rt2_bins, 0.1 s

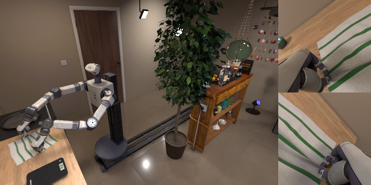R 781 -79 924, 1 0 -100, 100 10 1, 0, tips 16 39 123, 17 55 124, 7 45 62, -10 43 56, -22 42 51. L 753 197 923, 1 0 -100, -99 -10 -1, 0, tips 17 -40 123, 19 -54 124, 7 -45 63, -10 -43 56, -22 -42 51. Base. Camera 833 1317 1801, -66 -61 -44, -67 75 -2

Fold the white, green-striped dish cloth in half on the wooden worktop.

0 128 128 128 128 128 128 255 128 128 128 128 128 128 128 128 128 128 128 128 128 128 128 128 128 130 128 128 128 255 127 132 130 127 124 130 128 128 129 128 129 129 128 128 128 128 128 128
